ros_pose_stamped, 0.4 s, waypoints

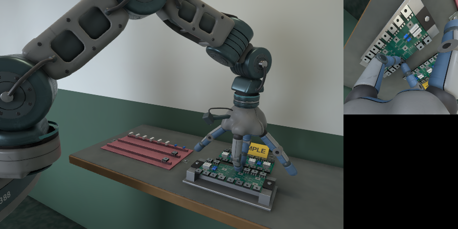R 676 141 54, 4 6 -100, 56 83 7, 8, tips 0 -14 157, 122 0 140, 0 13 157, -122 0 140. Base. Camera 455 -417 341, 6 96 -27, 100 -6 3
pose: {position: {x: 0.6761, y: 0.1407, z: 0.0545}, orientation: {x: 0.293, y: 0.956, z: 0.032, w: 0.010}}
gripper: {position: 0.0079}
thumb: {thumb_x: 0.0000, thumb_y: -0.0138, thumb_z: 0.1572}
index: {index_x: 0.1221, index_y: 0.0000, index_z: 0.1396}
middle: {middle_x: 0.0000, middle_y: 0.0130, middle_z: 0.1573}
ring: {ring_x: -0.1221, ring_y: 0.0000, ring_z: 0.1396}
base: {forward: 0.0000, left: 0.0000, turn_left: 0.000}

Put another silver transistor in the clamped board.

pose: {position: {x: 0.6761, y: 0.1407, z: 0.0574}, orientation: {x: 0.293, y: 0.956, z: 0.032, w: 0.010}}
gripper: {position: 0.0130}
thumb: {thumb_x: 0.0000, thumb_y: -0.0156, thumb_z: 0.1572}
index: {index_x: 0.1239, index_y: 0.0000, index_z: 0.1379}
middle: {middle_x: 0.0000, middle_y: 0.0160, middle_z: 0.1573}
ring: {ring_x: -0.1239, ring_y: 0.0000, ring_z: 0.1379}
base: {forward: 0.0003, left: 0.0000, turn_left: 0.000}
